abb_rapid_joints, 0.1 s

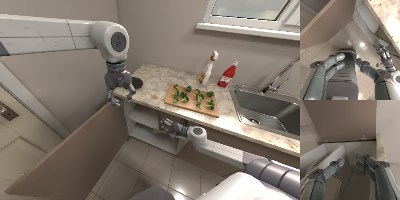R joints -38 60 1 121 -48 1 93, 462 -294 297, 78 45 -43, 41 16 90, 26, tips 0 -22 145, 12 21 147, -12 21 147. L joints 129 10 -108 81 -58 85 -25, 484 -68 576, 0 0 -100, 0 -100 0, 26, tips 0 22 146, 12 -21 147, -12 -21 147. Torso joints 229. Camera 156 -38 883, 65 -32 -68, -39 -92 6
T_ROB_R: MoveAbsJ [-37.6,59.5,0.6,120.8,-47.6,0.9,92.7], vmax, fine, tool0;
T_ROB_R: g_MoveTo 26.4;
T_ROB_R: Set_thumb [0.0,-22.4,145.3];
T_ROB_R: Set_index [11.5,21.2,146.6];
T_ROB_R: Set_middle [-11.5,21.2,146.6];
T_ROB_L: MoveAbsJ [129.0,10.0,-107.6,80.9,-58.3,84.5,-25.3], vmax, fine, tool0;
T_ROB_L: g_MoveTo 25.8;
T_ROB_L: Set_thumb [0.0,22.1,145.7];
T_ROB_L: Set_index [11.5,-20.8,146.8];
T_ROB_L: Set_middle [-11.5,-20.8,146.8];
Set_torso [229.0];

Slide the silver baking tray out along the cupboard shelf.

T_ROB_R: MoveAbsJ [-40.8,53.0,-1.0,120.0,-44.5,-7.1,88.6], vmax, fine, tool0;
T_ROB_R: g_MoveTo 26.3;
T_ROB_R: Set_thumb [0.0,-22.5,145.9];
T_ROB_R: Set_index [11.5,21.1,146.9];
T_ROB_R: Set_middle [-11.5,21.1,146.9];
T_ROB_L: MoveAbsJ [128.8,9.9,-107.7,80.9,-58.4,84.4,-25.4], vmax, fine, tool0;
T_ROB_L: g_MoveTo 26.0;
T_ROB_L: Set_thumb [0.0,21.8,145.8];
T_ROB_L: Set_index [11.5,-21.2,146.9];
T_ROB_L: Set_middle [-11.5,-21.2,146.9];
Set_torso [230.3];
